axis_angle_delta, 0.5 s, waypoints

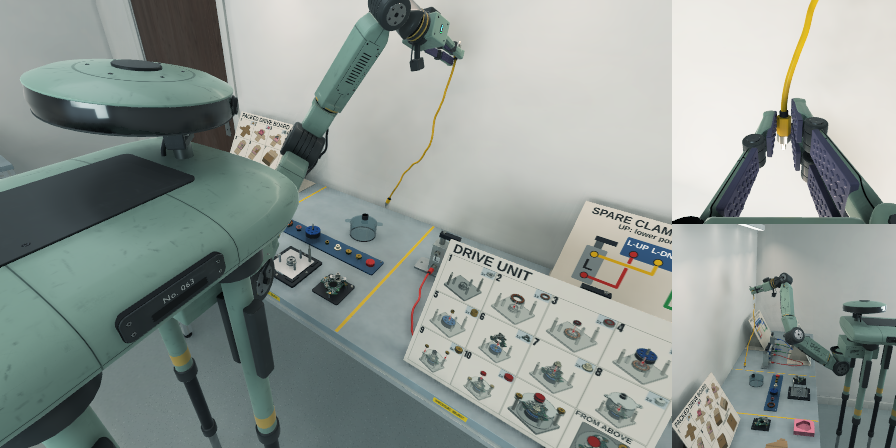R 797 -232 593, 83 -40 -38, 34 91 -22, 14. Base. Camera -143 -449 681, 72 42 -55, 51 -86 2

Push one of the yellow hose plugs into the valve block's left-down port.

position: -10.2 2.3 -1.2; rotation: 0.28 -0.38 -0.88 17.2; gripper: 0.7
base: 0.0 0.0 0.0
